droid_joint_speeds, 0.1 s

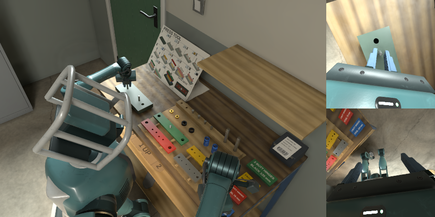R joints 140 43 -109 105 -51 98 -121, 375 -181 337, 0 0 -100, 0 -100 0, 110. L joints 116 127 -107 96 -122 86 -121, 153 722 61, 1 34 -94, 100 -3 0, 21. Torso joints 337. Base. Camera 194 -481 1055, 10 70 -71, 99 -14 0

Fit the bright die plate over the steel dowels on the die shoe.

[0.00, 0.00, 0.00, 0.00, 0.00, 0.00, 0.00, 0.00, -0.08, -0.03, 0.19, 0.27, 0.12, 0.33, 0.26, 0.81, 0.000, 0.000, 0.000, 0.00]
